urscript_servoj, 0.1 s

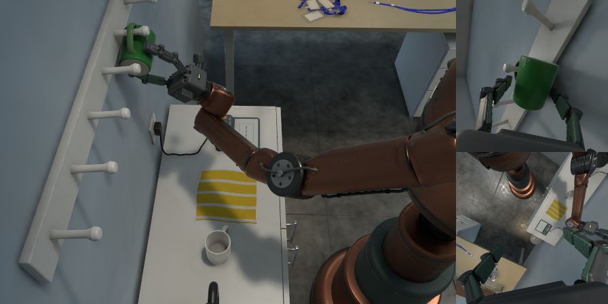R joints 128 34 -78 75 129 -102 73, 508 48 1621, 0 0 -100, 0 100 0, 138. L joints 39 30 -28 46 -95 -81 -134, 732 481 1409, 40 60 69, 61 39 -69, 98. Torso joints 691. Camera 15 833 2076, 44 -39 -81, -68 -73 -2
servoj([2.2364, 0.5909, -1.3648, 1.3037, 2.2517, -1.7845, 1.2691]) # right
rq_move(0) # right
servoj([0.6870, 0.5181, -0.4860, 0.7965, -1.6653, -1.4070, -2.3443]) # left
rq_move(74) # left
set_torso([0.691])

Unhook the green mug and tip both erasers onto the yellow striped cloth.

servoj([0.6865, 0.5216, -0.4847, 0.8006, -1.6631, -1.4025, -2.3461]) # left
